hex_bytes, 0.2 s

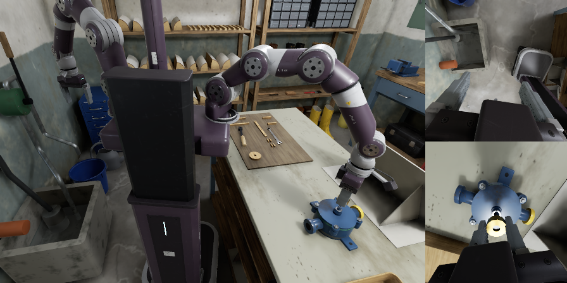R 453 576 517, 0 100 -1, 68 0 73, 34. L -626 453 995, 0 100 0, 100 0 -8, 94. Base. Camera 716, 1 56 83, 100 -2 0

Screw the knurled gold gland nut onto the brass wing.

7F980C86B800800800BDF800800800800800800000800800800
